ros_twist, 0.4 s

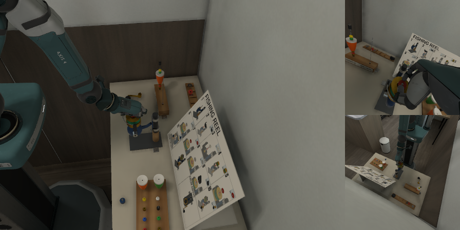R 450 138 183, 1 27 -96, 100 -8 -1, 7, tips 18 32 106, 17 65 108, 7 44 65. Base. Camera 529 -512 973, 7 63 -77, 100 -7 4

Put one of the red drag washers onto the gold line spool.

twist: {linear: {x: 0.004, y: 0.001, z: 0.023}, angular: {x: 0.00, y: 0.00, z: 0.00}}
gripper: {position: 0.013}
thumb: {thumb_x: -0.001, thumb_y: -0.018, thumb_z: 0.004}
index: {index_x: -0.002, index_y: 0.017, index_z: 0.003}
middle: {middle_x: 0.000, middle_y: 0.000, middle_z: 0.000}
cmd_vel: {linear: {x: 0.000, y: 0.000}, angular: {z: 0.000}}
